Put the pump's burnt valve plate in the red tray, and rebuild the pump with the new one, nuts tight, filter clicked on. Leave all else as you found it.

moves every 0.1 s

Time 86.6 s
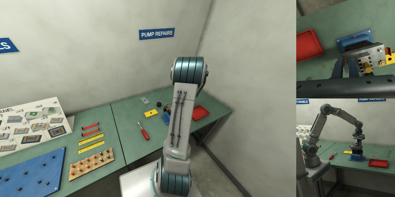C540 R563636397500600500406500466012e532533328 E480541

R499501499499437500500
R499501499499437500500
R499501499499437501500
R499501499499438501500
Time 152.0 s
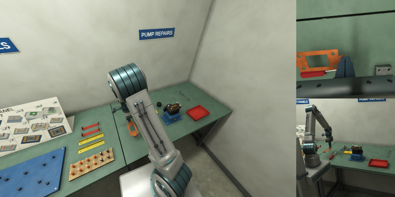C540 R460658372500600500456500590000e485536318 E480541

hold
hold
R500500499
hold
hold
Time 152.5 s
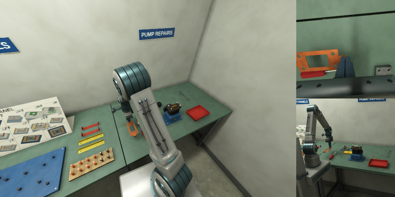C540 R460658372500600500456500590000e487536319 E480541

R501511500
R501524500
R501535500
R500537500500499501500
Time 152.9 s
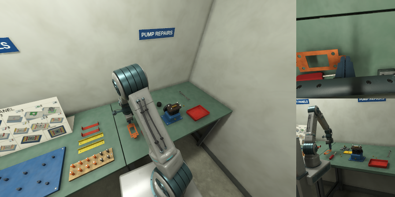C540 R460667372500600500456500590000e485540323 E480541

R500531499
R500522500
R500511500
hold
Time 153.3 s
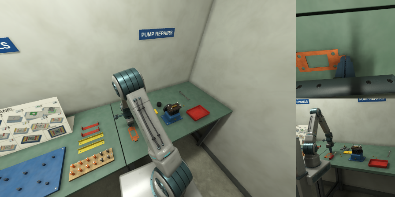C540 R460676372500600500456500590001e482545329 E480541

hold
R500500500
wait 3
R500500500500500500515
hold
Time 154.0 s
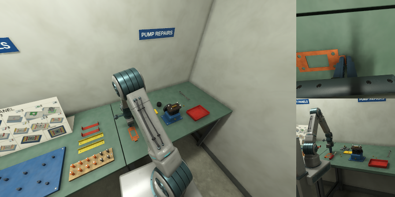C540 R460676372499600500455500590016e482545328 E480541

R500499500
R501490500
R501477500
R505461501
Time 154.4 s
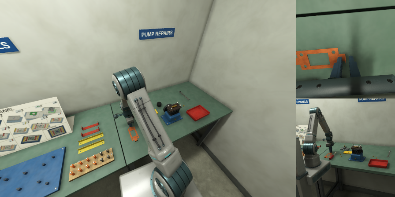C540 R460672372499600500455500590016e483542326 E480541

R510450502500500500540
R520446505500501500540
R529448507500500499540
R539454510500500499524
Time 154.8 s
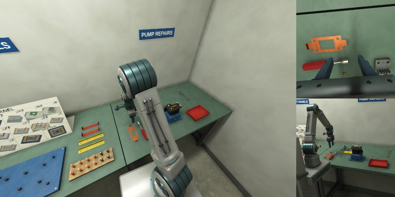C540 R467652374500600500456499590061e493532316 E480541

R545461512
R551468513
R554474514
R556480514
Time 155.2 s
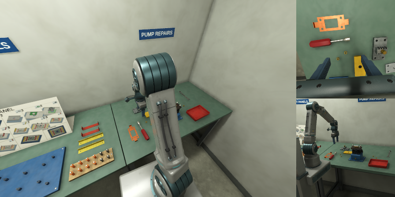C540 R487638379500600501456499590076e505526311 E480541

R557484515
R559487515
R560490515
R560493515
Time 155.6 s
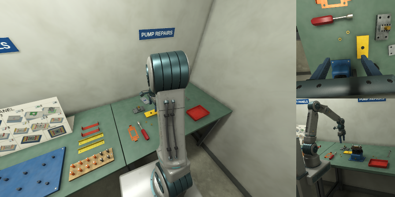C540 R510632386500600501455499590076e512525312 E480541

R559496515499501500500
R559497515
R560499515
R557502514
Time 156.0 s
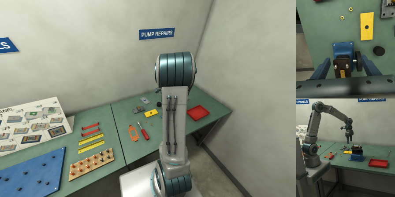C540 R534631392500600500456500590076e518528318 E480541

R552505513
R537514509
R522523506
R509528503
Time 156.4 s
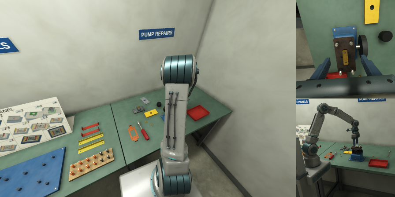C540 R550636396499600500456500590076e523532326 E480541

R503527501
R500518499
hold
hold
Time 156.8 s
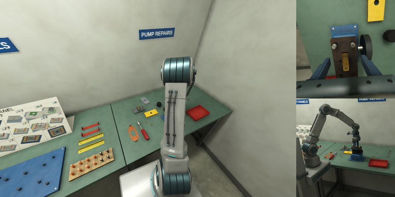C540 R551643396500600500456500590076e524534330 E480541

hold
hold
R500500500500500500460
R500500500500500500460
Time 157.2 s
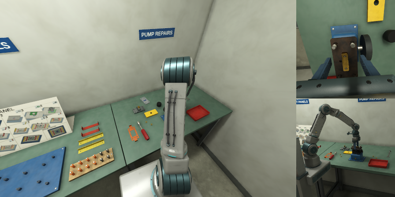C540 R551643396500600500456500590058e524534330 E480541

R500500500500500500460
R500500500500500500490
R500500500500500500490
R500500500500500500490
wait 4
R500486501
R501473501
R505463501
